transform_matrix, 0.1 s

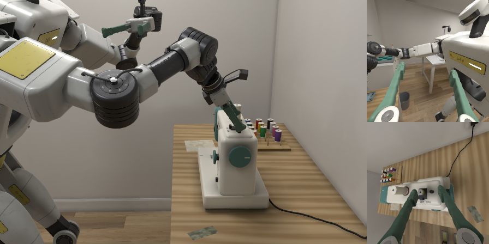R 744 -97 317, 50 37 -78, 13 -93 -35, 57. L 369 86 577, -36 -93 -7, -93 36 -10, 124. Camera 558 -1256 709, 1 95 -33, 100 -1 0
right matrix: 0.856 0.125 0.501 0.744 -0.079 -0.927 0.366 -0.097 0.510 -0.353 -0.784 0.317; gripper: 0.057
left matrix: -0.122 -0.926 -0.358 0.369 -0.027 0.363 -0.931 0.086 0.992 -0.104 -0.070 0.577; gripper: 0.124

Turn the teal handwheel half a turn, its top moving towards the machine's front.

right matrix: 0.886 0.000 0.463 0.742 -0.207 -0.894 0.397 -0.109 0.414 -0.448 -0.793 0.312; gripper: 0.090
